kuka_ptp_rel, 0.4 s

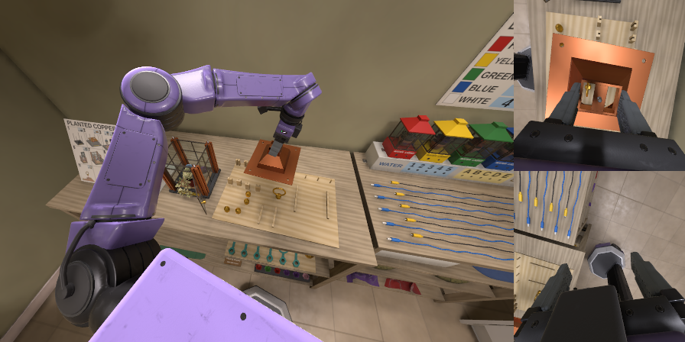R joints 167 17 -22 85 17 -91 48, 462 -479 400, 0 0 -100, -71 -71 0, 94. L joints 122 23 58 80 77 112 107, 558 174 285, -3 25 -97, 99 13 0, 56. Torso joints 842. Base. Head 26 50. Camera 120 34 693, 58 28 -77, 44 -90 0

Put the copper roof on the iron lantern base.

R: PTP_REL {A1 0.08, A2 -0.03, A3 -0.02, A4 0.08, A5 -0.01, A6 0.02, A7 -0.01}
L: PTP_REL {A1 4.66, A2 14.83, A3 -4.48, A4 3.31, A5 -0.33, A6 7.90, A7 25.48}
L: GRIP(45.2)
